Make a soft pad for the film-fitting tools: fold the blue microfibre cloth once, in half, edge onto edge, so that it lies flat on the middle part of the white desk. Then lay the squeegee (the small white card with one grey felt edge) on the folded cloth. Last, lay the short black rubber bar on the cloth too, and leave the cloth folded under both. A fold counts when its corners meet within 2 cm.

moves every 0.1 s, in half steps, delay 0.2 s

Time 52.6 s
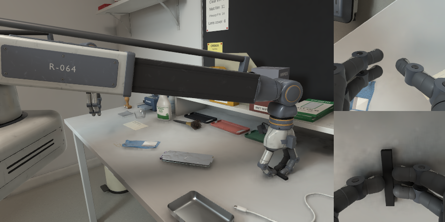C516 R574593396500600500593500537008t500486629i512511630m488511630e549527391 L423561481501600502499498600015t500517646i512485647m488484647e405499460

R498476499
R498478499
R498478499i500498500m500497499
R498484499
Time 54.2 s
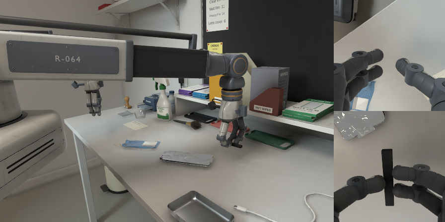C516 R542576415501600500569500572007t500487629i512511631m488511630e521512404 L423561481501600502499498600015t500517646i512485647m488484647e405499460

R402498555499464502500
R402496555502466501500
R402496555502466501500
R402496555500466500500
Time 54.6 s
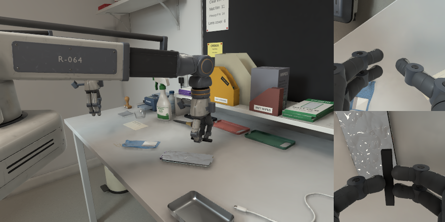C516 R521576427500600499548500588007t500487629i512511631m488511630e502512413 L422561481501600502499498600015t500517646i512485647m488484647e405499460

R402498555500466500500
R402498555501464503500
R402498555501464503500
R403496553500466500500
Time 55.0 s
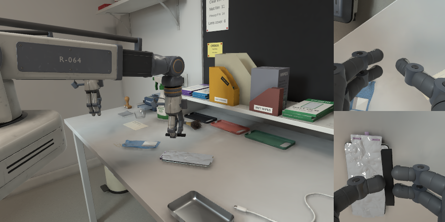C516 R500576440501600500524500597007t500487629i512511631m488511630e484511422 L422561481501600502499498600015t500517646i512485647m488484647e405499460

R403496553500466500500
R402498555502466501500
R402502555502464501500
R408510551499466502500
